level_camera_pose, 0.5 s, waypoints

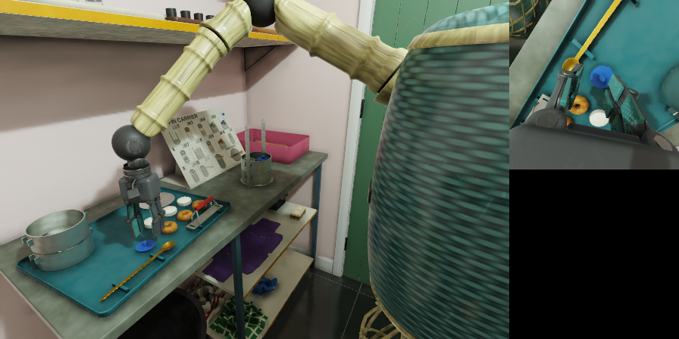R -296 399 607, 0 100 -4, -100 1 8, 45. Base. Camera 471, -1 37 93, 100 3 0
R426600402500600496400501508045 B500500500

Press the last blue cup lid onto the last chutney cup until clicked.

R421603397500600496400500506045
